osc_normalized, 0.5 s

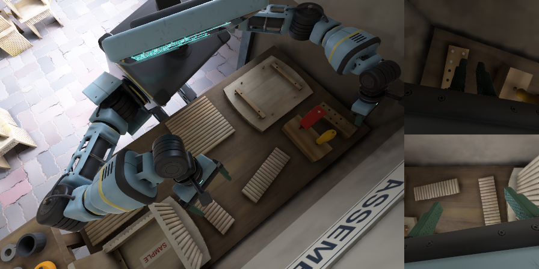R 503 -265 295, 53 3 -85, 2 -100 -3, 110. L 745 294 156, 40 -3 -92, -13 -99 -2, 18. Base. Camera 527 -288 880, -26 22 -94, 76 65 -6

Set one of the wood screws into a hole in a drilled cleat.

[0.000, 0.000, 0.000, 0.000, 0.000, 0.000, -1.00, 0.148, 0.243, -0.407, -0.032, 0.066, 0.128, 0.67, 0.000, 0.000, 0.000]
